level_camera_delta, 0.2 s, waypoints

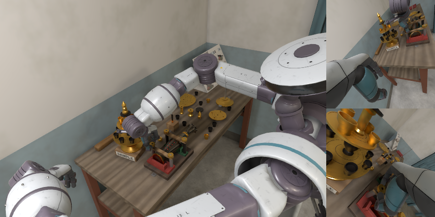R -111 860 930, 18 98 -4, 40 -3 92, 13, tips 24 34 134, 26 80 135, 9 56 82. L -442 780 602, 0 100 0, 1 0 -100, 43, tips 21 -26 153, 30 -89 155, 5 -90 155. Base. Camera 983, -4 56 83, 100 7 0

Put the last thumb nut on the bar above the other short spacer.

R500505500500500500496t500502499i500497499m500500500 L500500500500500500501t500500500i500500500m500500500 B500500500
